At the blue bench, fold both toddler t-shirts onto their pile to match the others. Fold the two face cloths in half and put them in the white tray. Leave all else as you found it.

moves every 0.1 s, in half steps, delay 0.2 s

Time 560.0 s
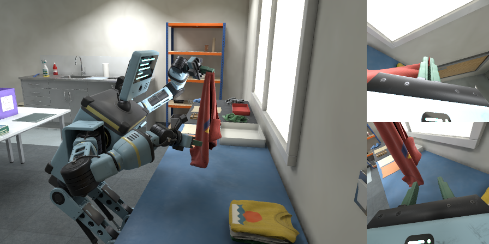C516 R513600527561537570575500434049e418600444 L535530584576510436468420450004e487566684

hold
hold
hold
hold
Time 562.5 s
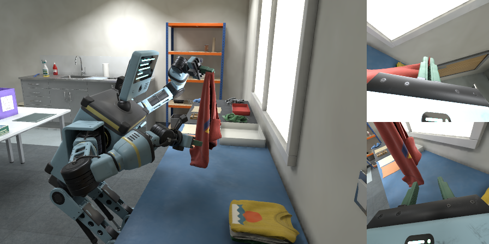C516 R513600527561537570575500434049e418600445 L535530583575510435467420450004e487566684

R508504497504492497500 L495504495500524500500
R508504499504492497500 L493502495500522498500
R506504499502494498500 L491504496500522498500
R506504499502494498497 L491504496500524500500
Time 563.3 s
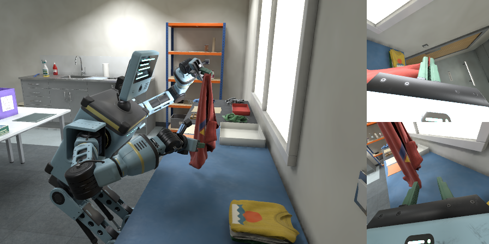C516 R516602526554532577582501442046e421603445 L532532582548510413452420464004e489574688

R506504499502494498500 L489504496500524500500
R506504501504494497500 L491506496500522500500
R504504501504492497500 L489506496500522500500
R504504501502492498500 L487504496500524500500
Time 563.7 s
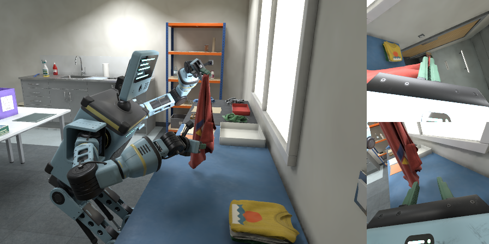C516 R517603526551530580584500446046e422604445 L529533581533510406446420473004e492579686

R504504499502494500500 L489504496500524500500
R504504499504492499500 L489504496500522500500
R504504501504492497500 L487504496500522500500e509510484
R505504503504492497500 L487504496500522500500
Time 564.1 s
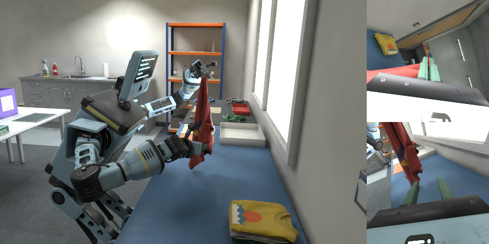C516 R518603526547528584587500451046e424606446 L527534580516510402443420483004e495583683

R505504503504492499500 L487506496500524500500
R505504503504492499500 L487504496500524500500
R503504504502492500500 L487504494500522500500
R503504504502490500500 L485504495500522500500
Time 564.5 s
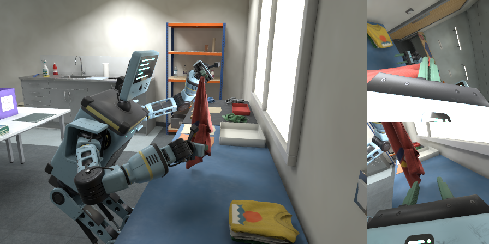C516 R519604526543525587590500456046e426609447 L524534580500510400440420492004e497586678

R505504505504490497500 L483504497500524500500
R505506505504492497500 L485504497500522500500
R503506506504492499500 L485506497500522500500
R503504508504492499500 L483504495500524500500
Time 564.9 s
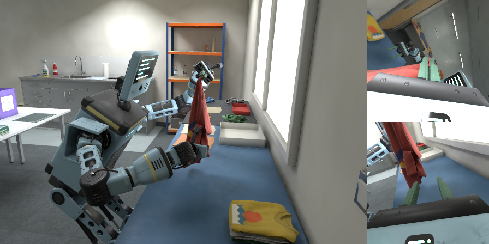C516 R520605527536522591593500463046e430611449 L521535579481510402440420504004e500588672

R503504508502492500500 L485504497500524500500e509508462
R503504506502492500500 L485504497500522500500e512512455
R503504508504492497500e507508505 L483504495500522500500e510514452
R503504508504492497500e516510509 L483504495500522500500e506510454
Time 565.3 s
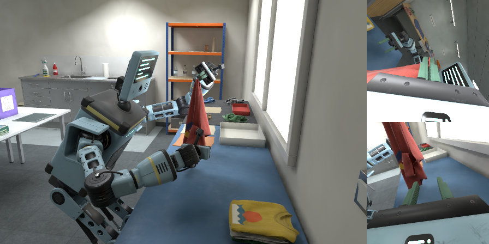C516 R520606529530520593595500469046e433613450 L517536578464510407441420514004e502590665

R503502506502492500500e514514510 L487502496500518500500e503506463
R503504504e512516508 L492504499500512502500e501504471
R500500502500498500500
hold
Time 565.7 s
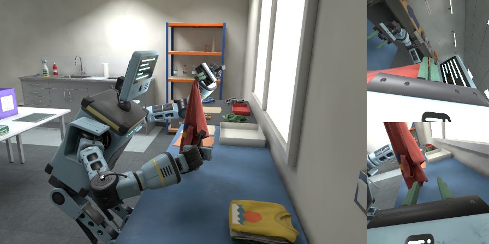C516 R521607530525518595597500474046e436615452 L514537577452510413444420522004e503592656

L500500500
hold
hold
hold
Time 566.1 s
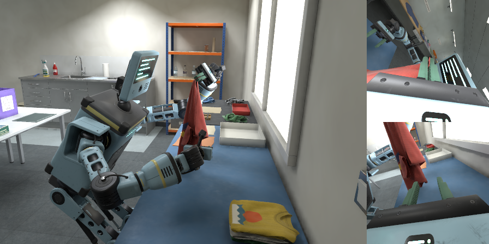C516 R521607530525518595597500475046e437617453 L514537577450510414445420523004e503592654

hold
hold
hold
hold
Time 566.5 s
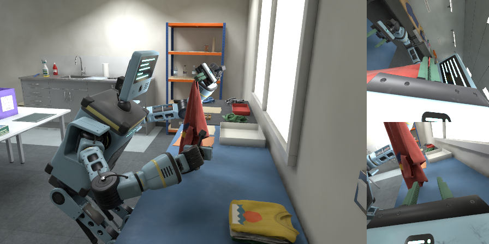C516 R521607530525518595597500475046e437617453 L514537577450510414445420523004e503592654

hold
hold
hold
hold
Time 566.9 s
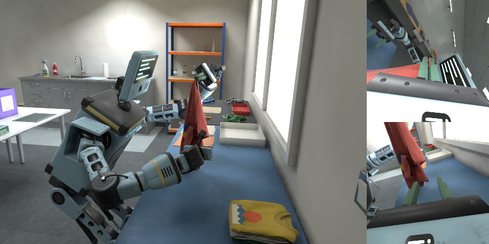C516 R521607530525518595597500475046e437617453 L514537577450510414445420523004e503592654

hold
hold
hold
hold
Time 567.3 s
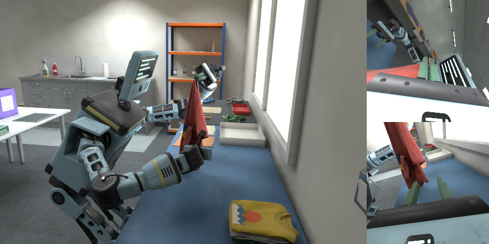C516 R521607530525518595597500475046e437616453 L514537577450510414445420523004e503592654

hold
hold
hold
hold
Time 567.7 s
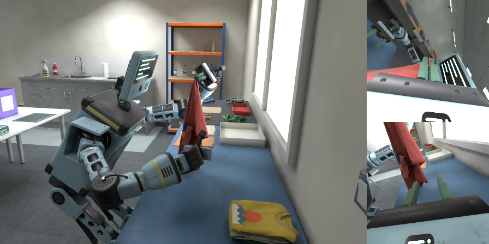C516 R521607530525518595597500475046e437616453 L514537577450510414445420523004e503592654

hold
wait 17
R500502510502500500500
R498506521502498500497
R495508531504496499500
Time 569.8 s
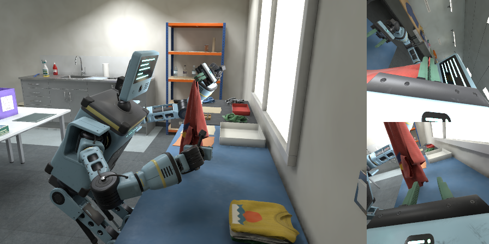C516 R521607530525518595597500475046e437617453 L514537577450510414445420523004e503592654

R493510538504496499500e510526512
R493510540504496499500
R493510540504496499500
R493512540504494499500
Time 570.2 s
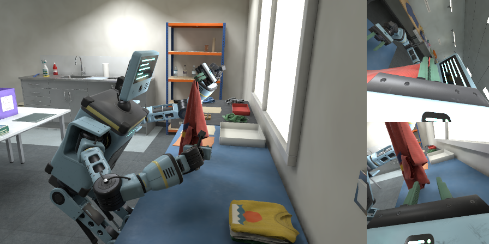C516 R520609537523515596597500477043e438620454 L514537577450510414445420523004e503592654

R493512540504494499497
R493510540506496499500
R493510538504496499500
R495508529504498497500
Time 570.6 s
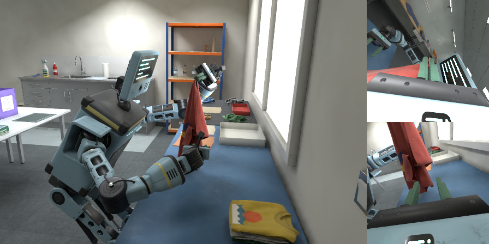C516 R519611545519512597598500481040e441624457 L514537577450510414445420523004e503592654

R498504521502498498500
R498502511
hold
hold
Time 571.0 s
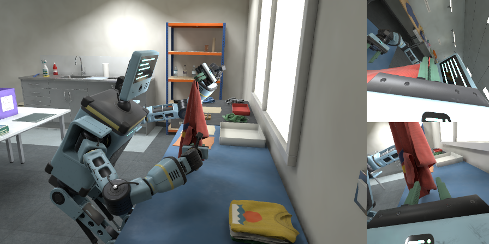C516 R517613552517509598599500483040e444627460 L514537577450510414445420523004e503592654

hold
R503502506
R506502513e509496504
R510502521e514496508
R511502525e516500511
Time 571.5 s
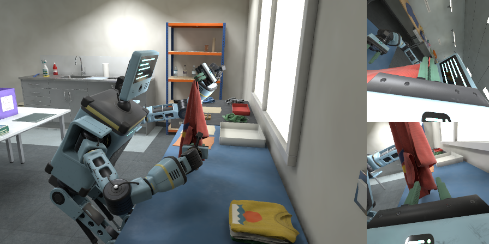C516 R517613553517509598599500483040e444627460 L514537577450510414445420523004e503592654

R509500527e517500513
R507500527e517500513
R505500530e517500513
R506502531e517500513 L500500500
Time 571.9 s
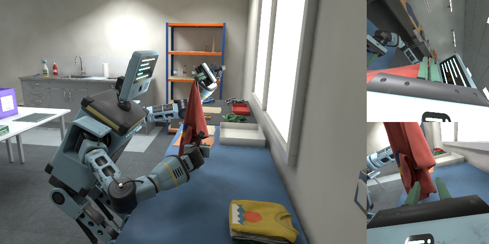C516 R519613558517509598599500483040e447627462 L514537577450510414445420523004e503592654

R506500531e517498513
R505500528e514498512
R504500522500506500500
R502500514500512502500
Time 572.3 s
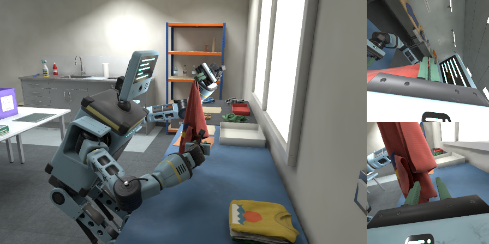C516 R521613565517509598599500483040e451626465 L514537577450510414445420523004e503592654

R496498509500516500500
R493498505500520500500
R493498505500522500500
R494496503500520500500
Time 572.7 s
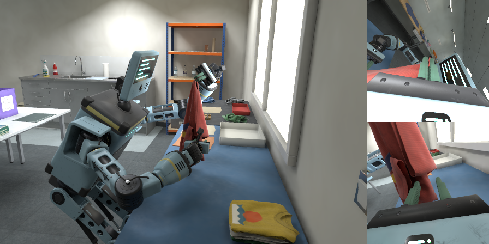C516 R521613569522509597597500478040e451625465 L514537577450510414445420523004e503592654

R496490503500516500500
R498482502500514500500
R500472500500512500500
R500468502500510500500e501432492
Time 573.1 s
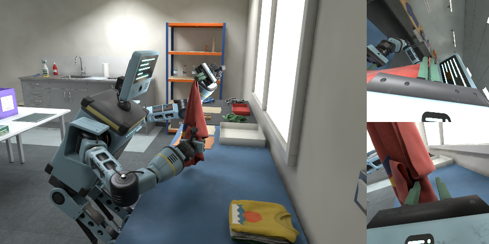C516 R520612570537509593593500463040e449618461 L514537577450510414445420523004e503592654

R502472502500508500500e499436494
R502480500500506500500e497450496
R502490498
hold
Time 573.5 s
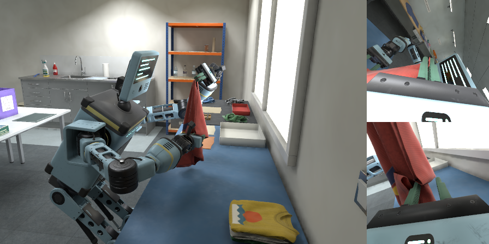C516 R520606570545509589589500455040e448604459 L514537577450510414445420523004e503592654

R500498500
hold
hold
hold
